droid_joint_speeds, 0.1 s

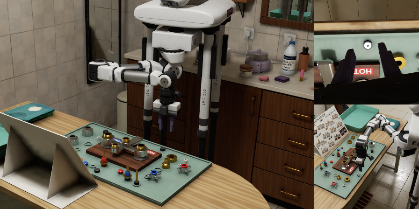R joints 54 92 -82 139 -82 93 -91, 538 90 112, -1 1 -100, 5 100 1, 39. Torso joints 608. Base. Camera 2271 661 935, -88 -31 -36, -35 94 3

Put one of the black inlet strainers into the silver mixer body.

[-0.01, -0.12, -0.34, -0.13, -0.34, -0.12, -0.15, 0.65, 0.000, 0.000, 0.000, 0.00]
